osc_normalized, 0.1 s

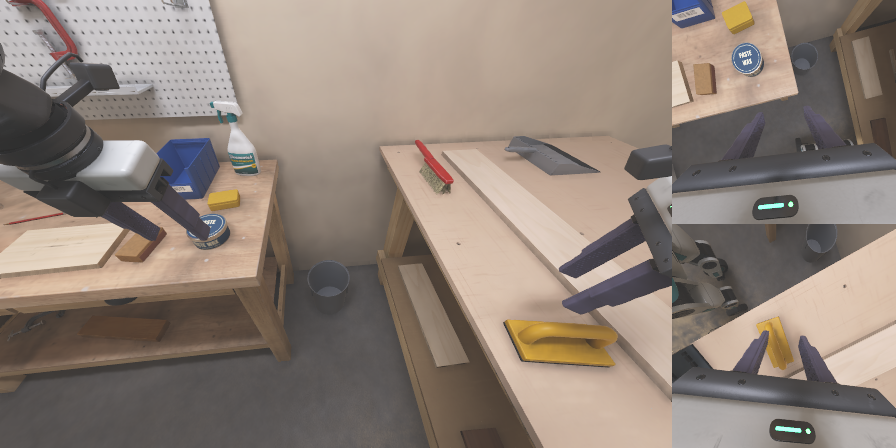R 332 -365 1068, 9 5 -99, 86 -51 5, 56. L 406 259 1112, 31 0 -95, 0 -100 0, 74. Base. Head 0 44. Camera 152 0 1373, 72 0 -69, 0 -100 0

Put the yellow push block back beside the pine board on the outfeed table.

[-0.050, -0.073, -0.031, -0.026, 0.027, 0.184, 0.12, 0.000, 0.000, 0.000, 0.000, 0.000, 0.000, -0.15, 0.000, 0.000, 0.000, 0.000, 0.000]
